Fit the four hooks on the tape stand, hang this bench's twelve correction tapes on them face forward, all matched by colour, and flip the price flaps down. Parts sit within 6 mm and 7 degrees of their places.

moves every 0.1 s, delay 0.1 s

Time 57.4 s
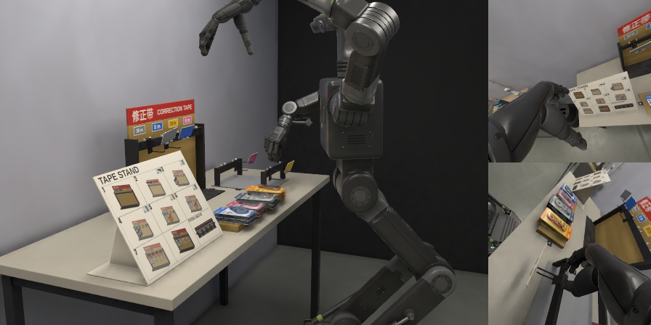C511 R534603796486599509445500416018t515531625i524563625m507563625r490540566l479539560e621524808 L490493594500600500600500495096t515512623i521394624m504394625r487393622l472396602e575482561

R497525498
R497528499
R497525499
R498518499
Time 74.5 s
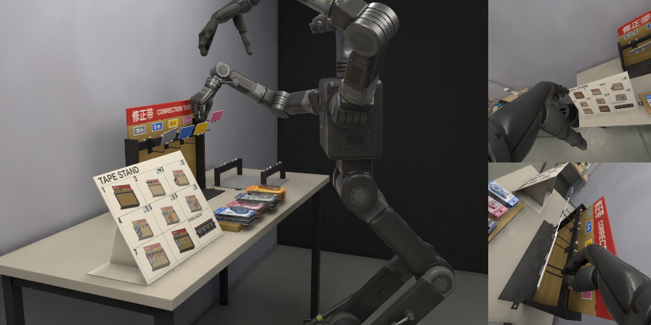C511 R458560774487599510442500418000t515543623i524549625m506549625r490543556l478542551e543546806 L490493594500600500600500495096t515512623i521394624m504394625r487393622l472396602e575483561

hold
R500499500
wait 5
R501500501
hold
hold
hold
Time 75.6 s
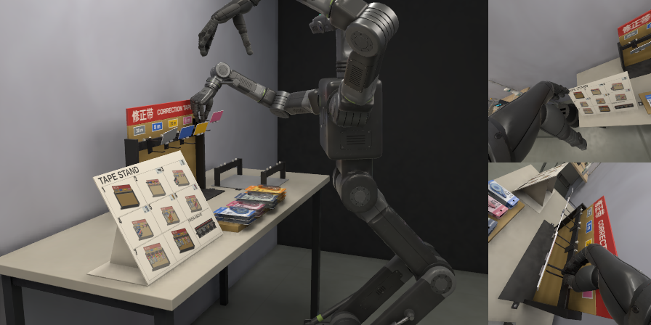C511 R458560774487599510442500418000t515543623i524549625m506549625r490543556l478542551e543546806 L490494594500600500600500495096t515512623i521394624m504394625r487393622l472396602e575483561

R500498500499500498500
R499498500498500495500
R498498501497500495500
R499499501497500496500
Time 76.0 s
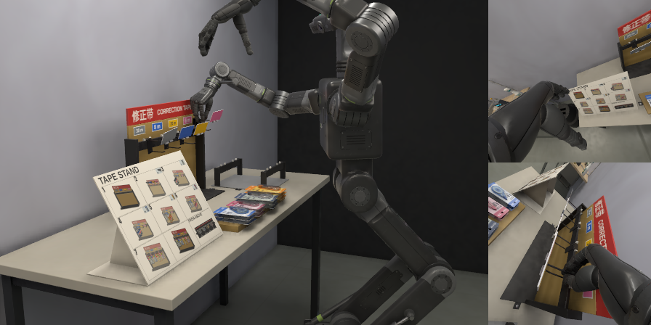C511 R458560774491599508442501418000t515543623i524549625m506549625r490543556l478542551e541546805 L490493594500600500600500495096t515512623i521394624m504394625r487393622l472396602e575483561

hold
R500499500500500499500
hold
hold
